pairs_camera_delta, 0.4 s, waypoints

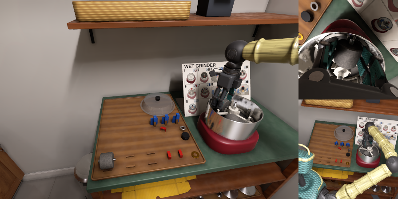R 341 9 696, 1 83 56, 81 -33 49, 59. Base. Head 8 34. Camera 565, 0 -83 -56

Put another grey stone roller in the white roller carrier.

position x=+0 y=+19 z=+12 rotation rx=+0.2 ry=+0.0 rz=+0.1 grip=-10 | base forward=+0 left=+0 turn_left=+0.0 | head pan=-0.1 tilt=+0.0
